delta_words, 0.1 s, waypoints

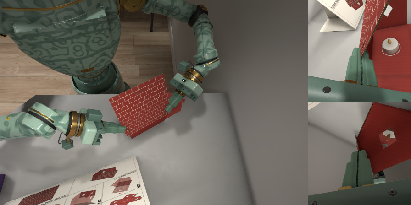R -65 513 127, 82 56 7, -44 54 72, 0. L 91 530 207, -59 43 -68, -43 55 72, 1. Base. Camera 632, 7 92 39, 100 -8 0

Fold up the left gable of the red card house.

R down 1 near 1 tipaway 0 close 1 L down 2 near 1 tipaway 0 open 23 B500500500
